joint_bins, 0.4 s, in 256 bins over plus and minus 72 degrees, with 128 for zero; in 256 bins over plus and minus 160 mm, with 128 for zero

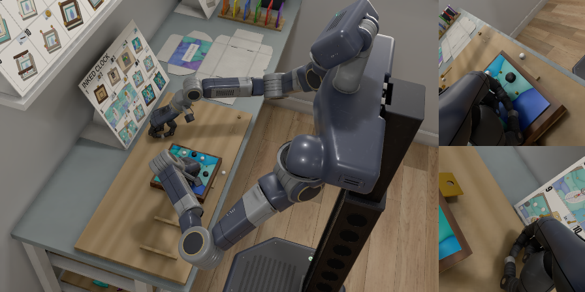R joints 37 46 -70 71 45 -53 -5, 593 -139 23, 0 0 -100, 87 50 0, 2, tips 18 33 107, 19 57 108, 6 44 66, -10 42 59, -21 40 53. L joints 40 58 -92 85 92 -68 -66, 415 53 52, 0 -1 -100, 26 97 -1, 3, tips 18 -34 106, 18 -58 107, 7 -45 63, -11 -43 56, -22 -42 51. Torso joints 608. Base. Camera 95 982 1330, 16 -65 -74, -95 -30 6

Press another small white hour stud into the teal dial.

129 130 128 146 116 114 153 0 128 128 128 129 128 128 128 128 127 128 129 126 128 129 127 129 129 129 130 128 127 130 26 127 138 131 127 119 131 128 128 128 128 128 128 128 128 128 129 128 128 128
